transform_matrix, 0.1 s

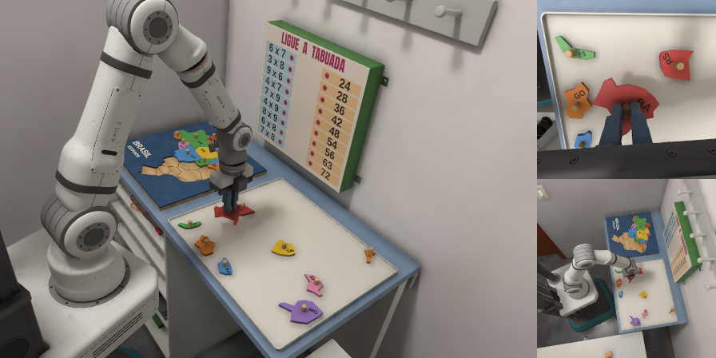R 443 -83 850, 0 -1 -100, 98 -21 0, 10. Camera -298 -617 1580, 71 41 -57, 56 -82 10
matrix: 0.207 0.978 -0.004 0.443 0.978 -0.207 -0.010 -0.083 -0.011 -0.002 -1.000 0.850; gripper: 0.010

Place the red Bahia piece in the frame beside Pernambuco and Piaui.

matrix: 0.414 0.910 -0.002 0.480 0.910 -0.414 -0.001 -0.034 -0.002 -0.001 -1.000 0.849; gripper: 0.000
